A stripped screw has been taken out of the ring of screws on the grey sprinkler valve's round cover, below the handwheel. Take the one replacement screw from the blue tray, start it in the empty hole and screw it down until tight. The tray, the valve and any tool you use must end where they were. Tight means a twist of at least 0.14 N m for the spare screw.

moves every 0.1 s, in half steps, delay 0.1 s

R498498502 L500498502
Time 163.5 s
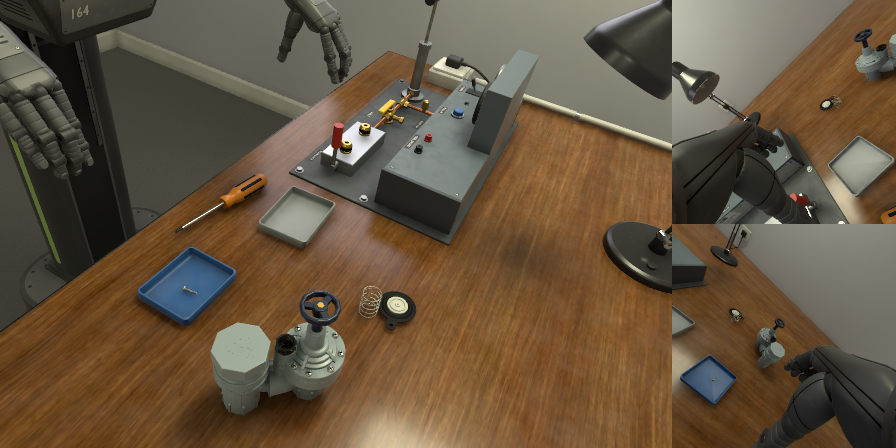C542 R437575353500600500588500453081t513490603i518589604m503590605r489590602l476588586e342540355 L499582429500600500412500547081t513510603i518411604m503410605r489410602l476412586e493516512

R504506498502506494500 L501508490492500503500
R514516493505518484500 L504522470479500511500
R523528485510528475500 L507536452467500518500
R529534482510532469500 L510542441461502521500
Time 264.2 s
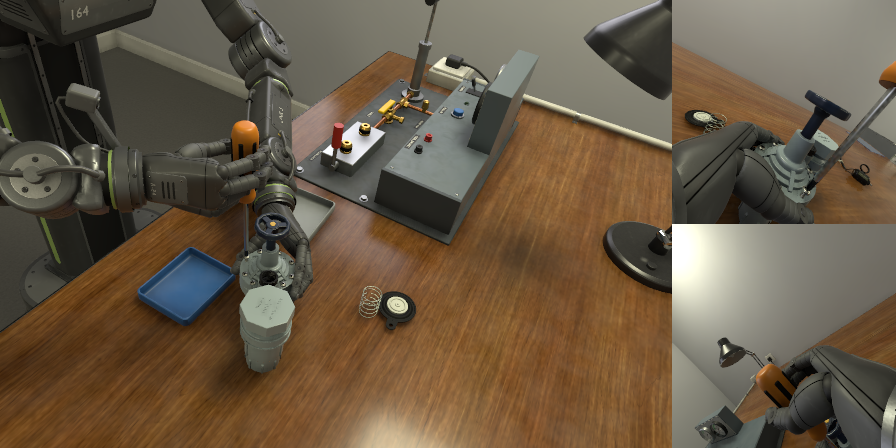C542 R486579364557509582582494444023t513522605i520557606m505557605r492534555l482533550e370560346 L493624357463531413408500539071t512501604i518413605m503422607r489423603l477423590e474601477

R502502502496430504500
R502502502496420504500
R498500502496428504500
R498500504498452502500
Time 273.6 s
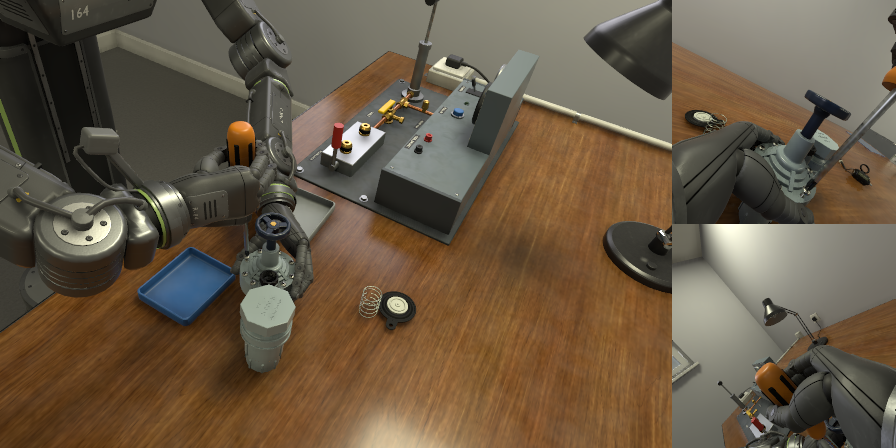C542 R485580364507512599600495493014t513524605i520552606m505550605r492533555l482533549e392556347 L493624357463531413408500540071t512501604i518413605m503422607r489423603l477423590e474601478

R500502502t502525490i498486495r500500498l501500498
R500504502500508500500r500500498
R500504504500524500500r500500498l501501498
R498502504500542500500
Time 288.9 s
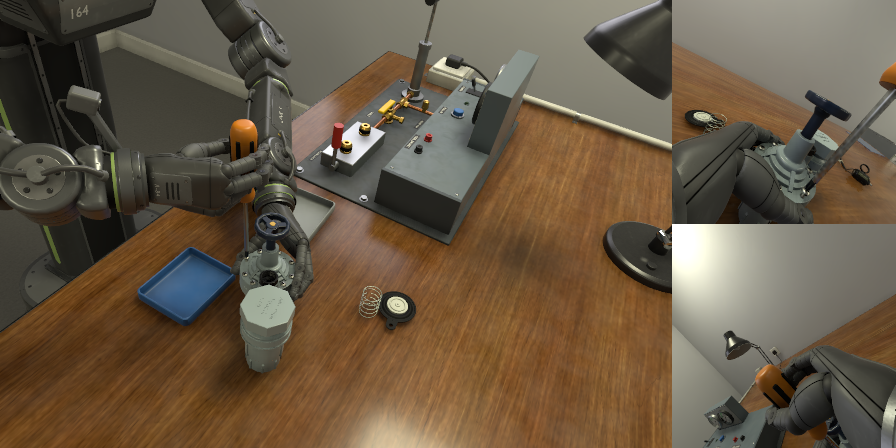C542 R486579364550511586587495450023t513521605i520557605m506557605r492533556l482533550e373556345 L493624357463531413408500539071t511501604i518415605m503422606r489423603l477423590e474601477

R500500504496422504500
R498500504498442504500
hold
hold
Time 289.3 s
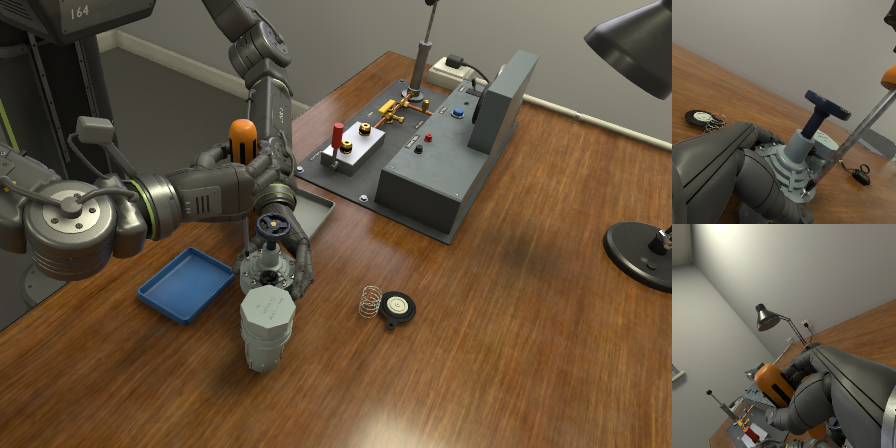C542 R485580365513513598599495488023t513521605i520557605m506557605r492533556l482533550e389554346 L493624357463531413408500539072t512501604i518413605m503422606r489423603l477423590e474601477

Rt500503500i500498500m500498500
Rt500505500i500496500m500496500
Rt500505500
Rt500500499m500501500
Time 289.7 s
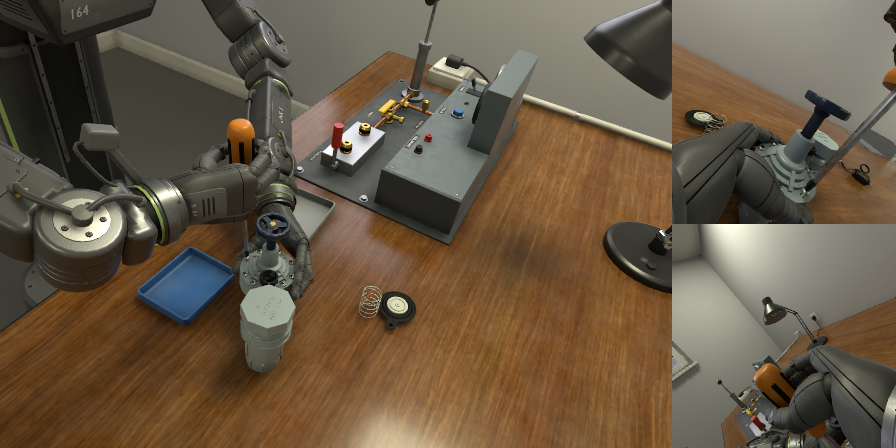C542 R484580365508513599600496493021t513523605i520555605m506556605r492533556l482533550e392554347 L493624357463531413408500539072t512501604i518413605m503422606r489423603l477423590e474601477

Rt501509497i499497499m499496498r500500499
Rt502518494i499493498m499492497r500500497l501500498
Rt502524491i498490496m499489495
R500502502t502520493i498490497
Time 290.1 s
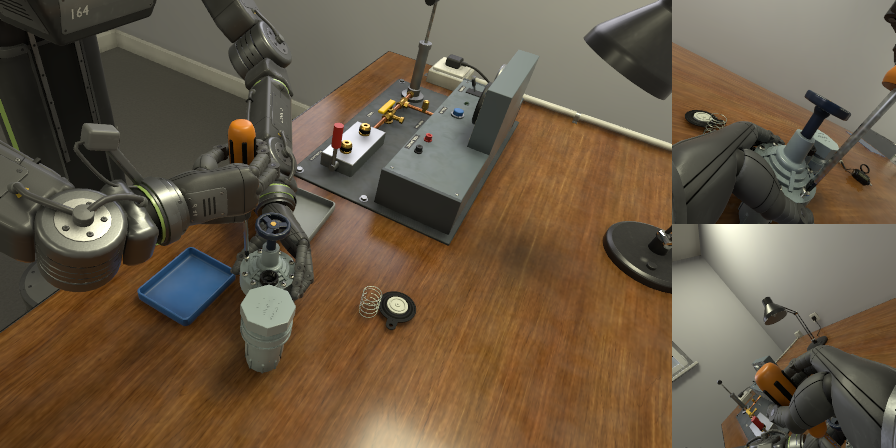C542 R485580365508513599600496493015t513527603i520553605m505554605r492534555l482533549e392554347 L493624357463531413408500539072t512501604i518413605m503422606r489423603l477423590e474601477

R500504502500502500500t501518493i498490496m500490495r500500498l500500498
R500504504500518500500m500490496r500500498
R500502504500536500500r500500498l500500498 Lt501480501
R498502504502552500500i499490497r500500498l500500498
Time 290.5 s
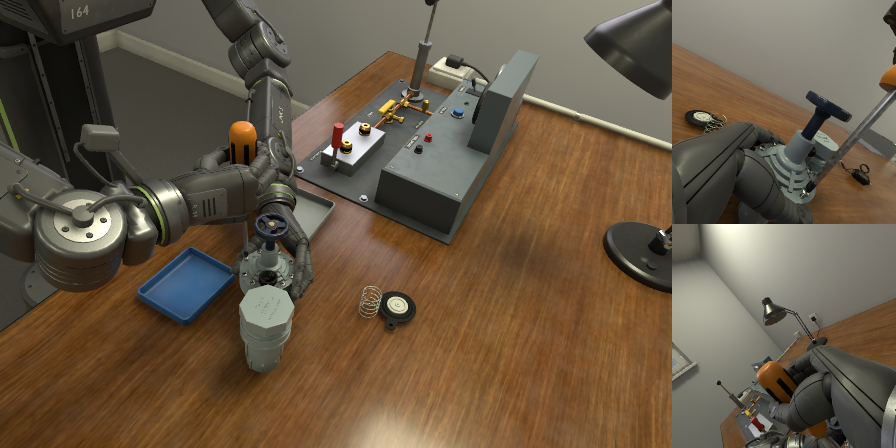C542 R485580365510513599599495491012t513529603i519552604m506553604r492534552l482533547e391554346 L493624357463531413408501540072t511501604i518413605m503422606r489423603l477423590e474601477

R498500504502558500500
R498500502502562500500t500517494r500500498l500501498
R500500502502560500500 Lt503480501i498509502
R498500502502558498500r500500498
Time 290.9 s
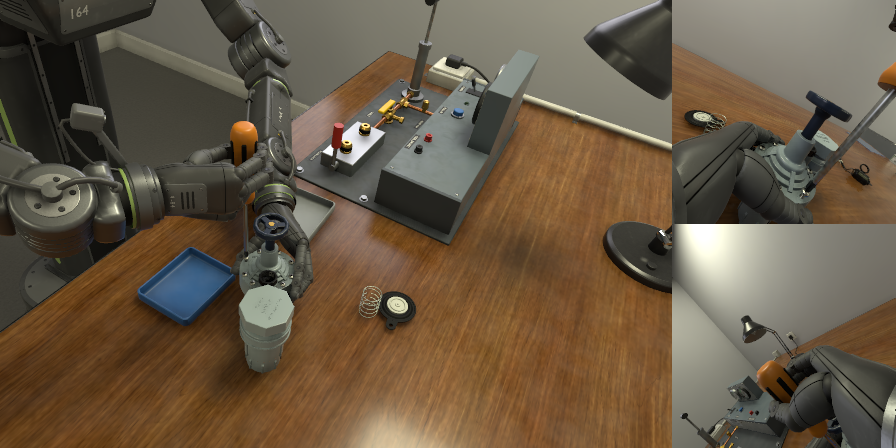C542 R486580365538512592592495462012t514529603i520553605m506553604r492534550l482533545e378555345 L493624357463531413408501540072t511501604i518413605m503422606r489423603l477423590e474601477

R500500504502554498500
R503500508502546500500
R503502508502534502500r499501499l500501499
R497504510502522502500e476618531
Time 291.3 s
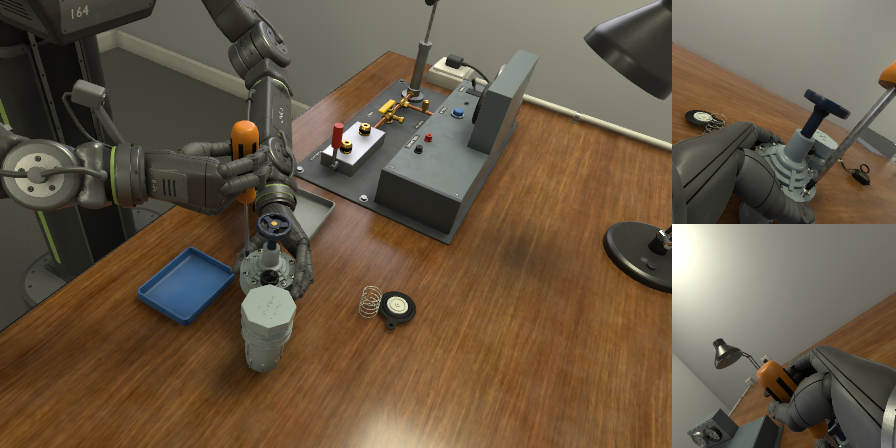C542 R487580365565510576576494436012t513529603i520552605m506553604r492534549l482534544e369563346 L493624357463531413408501540071t513501605i518414605m503422606r489423603l477423590e474601477

R495502512502514502500e483626539
R492504501502516500500r500501499e487626547
R494502496502520498500e495614550
R495502492502524498500 Lt500480501
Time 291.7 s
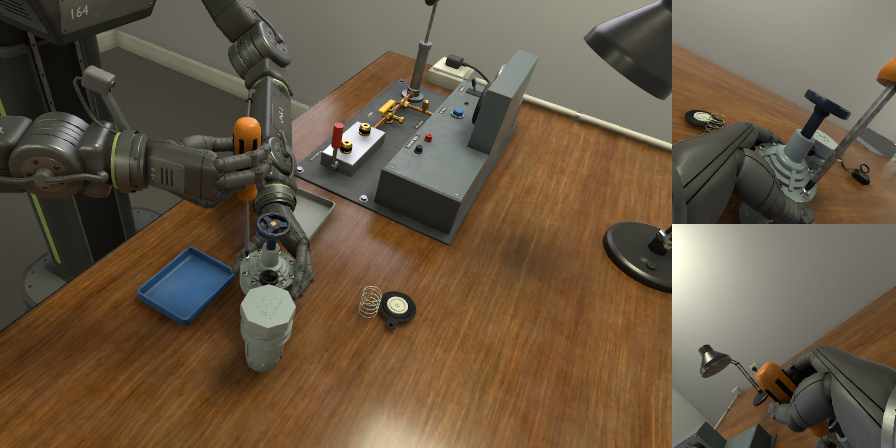C542 R487580366572512569570495428012t513528603i520552604m506553604r491536548l482535543e366581351 L493624357462531413408501540071t513501604i518414605m503422606r489423603l477423590e474601477

R498502494502532498500
R500502498502544498500
R500502498504556498500
R500502496504562498500
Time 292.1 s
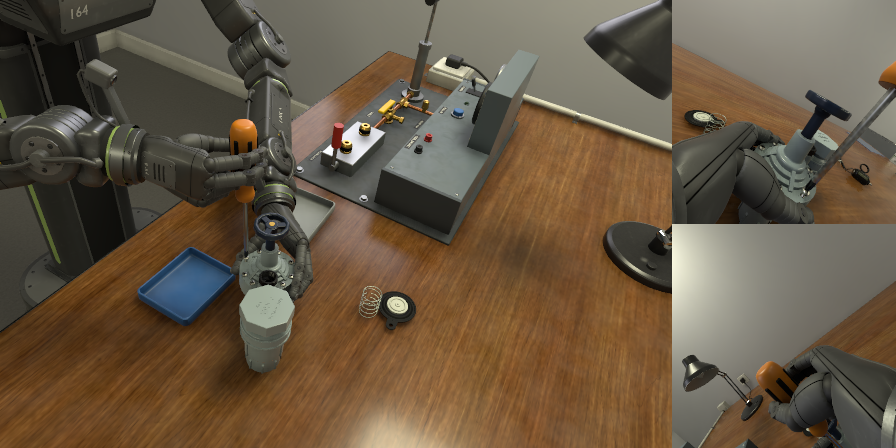C542 R487580365581511557558495419012t513529603i520552604m506553604r491536548l482535543e367599361 L493624357463531413408501540071t512501604i518414605m503421606r489423603l477423590e474601477

R498502496504564498500
R500500496504564498500
R500500498504564498500
R502500500504564498500e584552624
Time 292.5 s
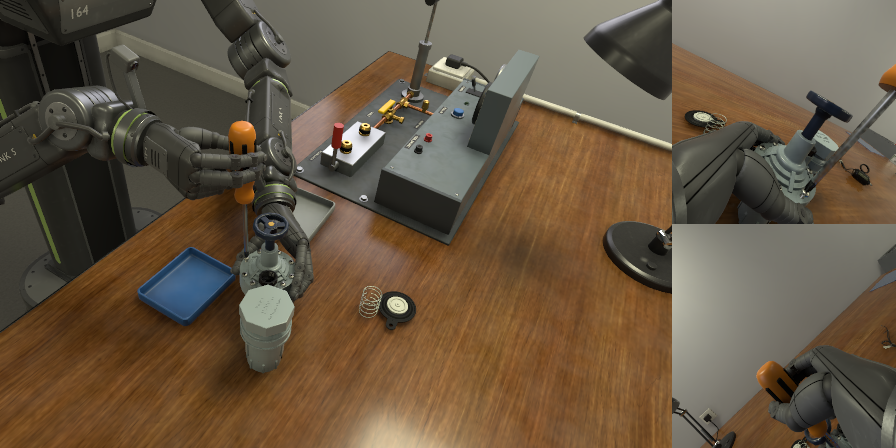C542 R487580363595510528528496404011t513529603i520552605m506553604r491536547l482535543e377620382 L493624357463531413408501540071t511501604i518414605m503421606r489423603l477423590e474601477

R502500502504564498500e574532597
R502500504502562498500e564514568
R502500504502562498500t499517494e559504544
R502500504502560498500e558496526
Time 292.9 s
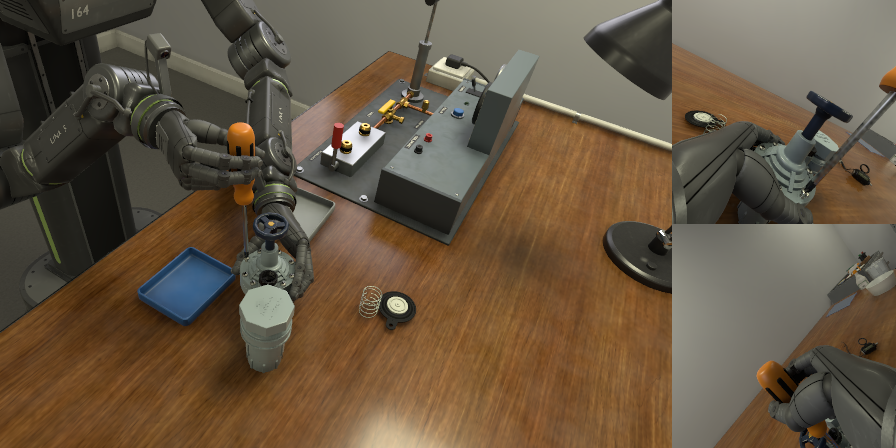C542 R488580362599510494494498400011t513529603i520552605m506553604r491536547l482535543e389626399 L493624357463531413408501540071t511501604i518414605m503421606r489423603l477423590e474601477

R502498504500546496500
R502498504500528498500e528494506
hold
hold
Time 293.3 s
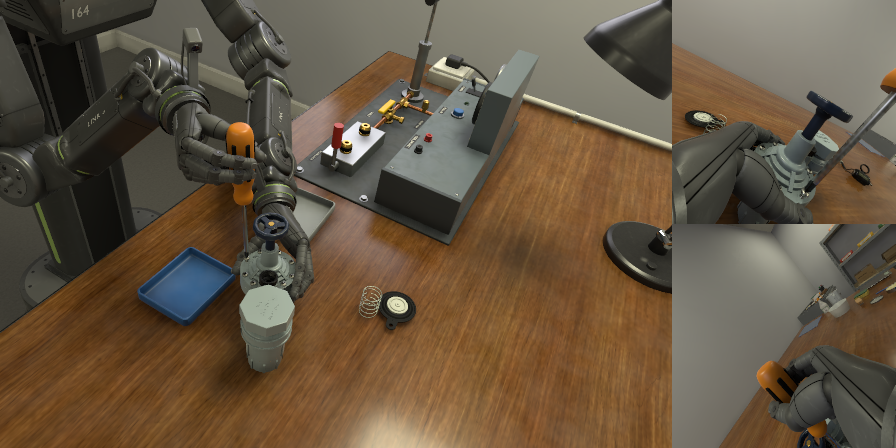C542 R487580361594509468468499405011t513529603i520552605m506553604r491536547l482535543e397626403 L493624357463531413408501540071t511501604i518414605m503421606r489423603l477423590e474601477

Lt503480501i498508502m500514498
hold
hold
R502496502
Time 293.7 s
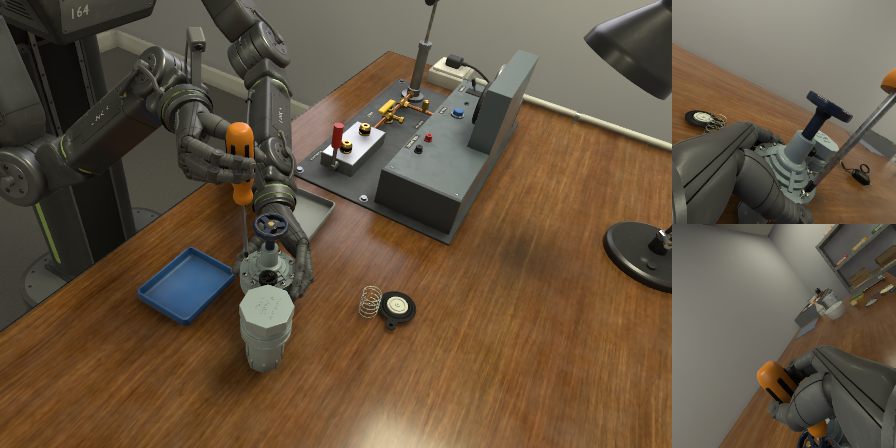C542 R487580361594510466466499406011t513529603i520552605m506553604r491536547l482535543e397625402 L493624357463531413408501540071t512501604i518414605m503421606r489423603l477423590e474601477

R502494502t499510497i499494498m499494497
Rt500502500i500499500m500499500
Rt500499500i500501500m500501500
R502496504t500499500i500501500m500501500
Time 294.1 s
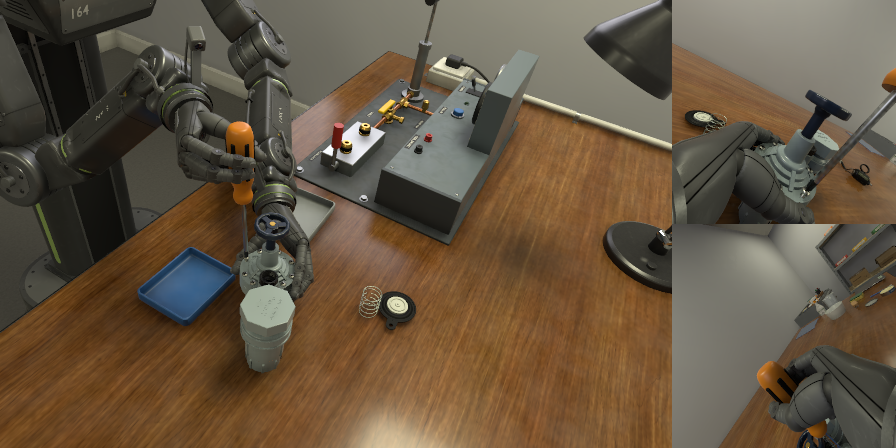C542 R487580361594510466466499406013t513528603i520553605m505553605r491536547l482535543e397625402 L493624357463531413408501540071t513501604i518413605m503422606r489423603l477423590e474601477

Rt500498500i500502500m500502500
hold
hold
Rt500499500r500499501l500499501
